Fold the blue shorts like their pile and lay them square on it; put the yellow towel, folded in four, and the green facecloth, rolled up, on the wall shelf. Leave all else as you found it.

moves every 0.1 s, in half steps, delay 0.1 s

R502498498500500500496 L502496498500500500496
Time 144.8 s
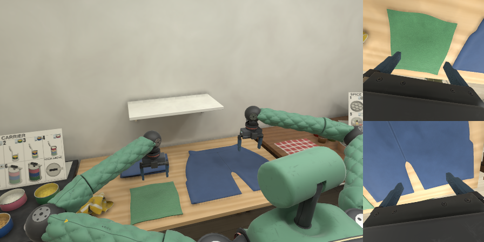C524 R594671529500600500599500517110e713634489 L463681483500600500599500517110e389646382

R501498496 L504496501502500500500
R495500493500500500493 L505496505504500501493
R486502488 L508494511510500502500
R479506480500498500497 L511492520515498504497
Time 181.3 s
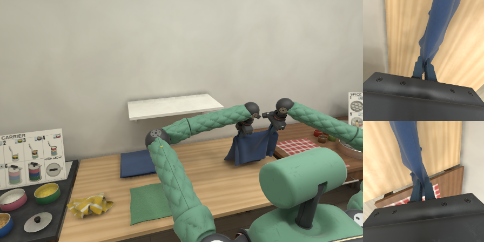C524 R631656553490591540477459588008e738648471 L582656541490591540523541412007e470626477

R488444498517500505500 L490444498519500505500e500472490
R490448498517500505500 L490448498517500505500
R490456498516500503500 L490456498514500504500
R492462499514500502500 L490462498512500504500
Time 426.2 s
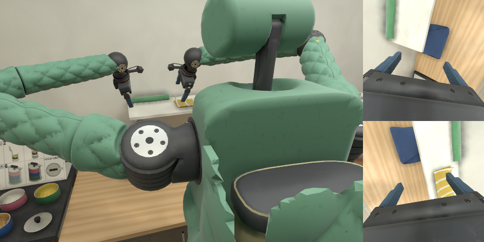C524 R497583529470584546479447582110e640526501 L436584513504584555521553418108e353543386

done
